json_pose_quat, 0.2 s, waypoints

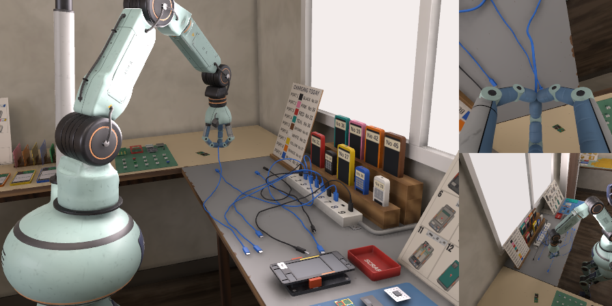R 409 271 121, 2 9 -100, -55 83 6, 1, tips 0 -7 132, 7 6 132, -8 5 129. Base. Camera -63 -1049 515, 34 89 -29, 93 -37 -4
{"arm": {"position": [0.409, 0.271, 0.121], "rotation": [0.022, -0.287, 0.957, 0.038], "gripper": 0.001, "thumb": [0.000, -0.007, 0.132], "index": [0.007, 0.006, 0.132], "middle": [-0.008, 0.005, 0.129]}, "base": [0.000, 0.000, 0.000]}

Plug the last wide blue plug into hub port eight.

{"arm": {"position": [0.433, 0.237, 0.138], "rotation": [0.009, -0.213, 0.977, 0.016], "gripper": 0.000, "thumb": [0.000, -0.003, 0.129], "index": [0.001, 0.001, 0.127], "middle": [-0.006, 0.004, 0.128]}}
